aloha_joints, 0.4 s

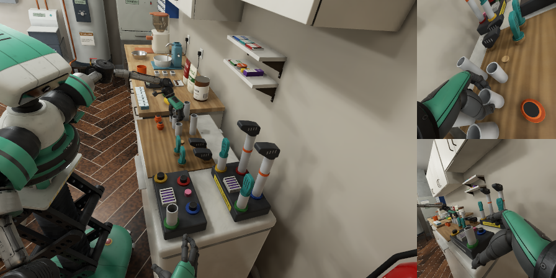R joints 47 41 -19 50 128 -95 -38, 516 -286 178, -35 82 -45, 71 55 45, 96, tips 15 -12 123, 21 106 124, 4 106 125, -13 107 122, -28 104 102. L joints 57 91 -71 70 132 -54 -68, 418 595 77, -1 1 -100, -87 50 1, 32, tips 15 -23 124, 23 -69 125, 5 -71 125, -10 -40 60, -21 -40 55. Torso joints 297. Base. Camera 551 -626 857, 6 80 -60, 99 2 12
[0.996, 1.593, -1.236, 1.227, 2.300, -0.945, -1.179, 0.33, 0.015, -0.023, 0.124, 0.023, -0.069, 0.125, 0.005, -0.071, 0.125, -0.010, -0.040, 0.060, -0.021, -0.040, 0.055, 0.825, 0.724, -0.336, 0.870, 2.235, -1.666, -0.669, 1.00, 0.015, -0.012, 0.123, 0.021, 0.106, 0.124, 0.004, 0.106, 0.125, -0.013, 0.107, 0.122, -0.028, 0.104, 0.102, 0.297, 0.000, 0.000, 0.000]

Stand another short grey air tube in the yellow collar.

[1.056, 1.677, -1.127, 1.367, 2.187, -1.047, -1.009, 0.19, 0.015, -0.032, 0.122, 0.023, -0.064, 0.124, 0.006, -0.065, 0.124, -0.010, -0.041, 0.058, -0.021, -0.040, 0.052, 0.826, 0.724, -0.336, 0.868, 2.235, -1.667, -0.669, 1.00, 0.015, -0.012, 0.123, 0.021, 0.106, 0.124, 0.004, 0.106, 0.125, -0.013, 0.107, 0.122, -0.028, 0.104, 0.102, 0.297, 0.000, 0.000, 0.000]
